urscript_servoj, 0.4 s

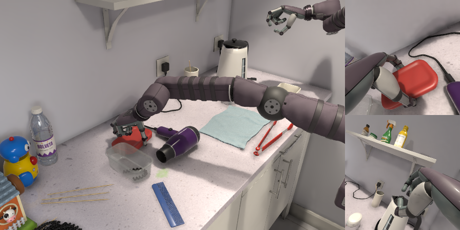R joints -49 40 -88 111 -65 -73 73, 680 -260 317, 51 45 -73, 74 20 64, 8, tips 16 24 122, 16 60 123, 7 35 79, -9 32 70, -22 32 62. L joints 6 72 -35 24 26 41 -7, 850 435 19, 9 -9 -99, -97 -25 -7, 92, tips 15 11 140, 24 -96 141, 7 -96 140, -8 -33 63, -22 -33 57. Torso joints 537. Camera 109 1072 689, 56 -66 -51, -76 -65 0
servoj([-0.8537, 0.6940, -1.5425, 1.9327, -1.1332, -1.2802, 1.2703]) # right
rq_move(237) # right
set_thumb([0.016, 0.024, 0.122]) # right
set_index([0.016, 0.060, 0.123]) # right
set_middle([0.007, 0.035, 0.079]) # right
set_ring([-0.009, 0.032, 0.070]) # right
set_little([-0.022, 0.032, 0.062]) # right
servoj([0.1112, 1.2586, -0.6187, 0.4220, 0.4477, 0.7136, -0.1305]) # left
rq_move(51) # left
set_thumb([0.015, 0.011, 0.140]) # left
set_index([0.024, -0.096, 0.141]) # left
set_middle([0.007, -0.096, 0.140]) # left
set_ring([-0.008, -0.033, 0.063]) # left
set_little([-0.022, -0.033, 0.057]) # left
set_torso([0.537])

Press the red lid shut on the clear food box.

rq_move(238) # right
set_thumb([0.016, 0.025, 0.122]) # right
set_ring([-0.009, 0.032, 0.069]) # right
servoj([0.1089, 1.2560, -0.6200, 0.4184, 0.4449, 0.7195, -0.1259]) # left
rq_move(84) # left
set_thumb([0.015, -0.016, 0.142]) # left
set_index([0.023, -0.081, 0.141]) # left
set_middle([0.006, -0.080, 0.139]) # left
set_ring([-0.009, -0.034, 0.059]) # left
set_little([-0.022, -0.034, 0.053]) # left
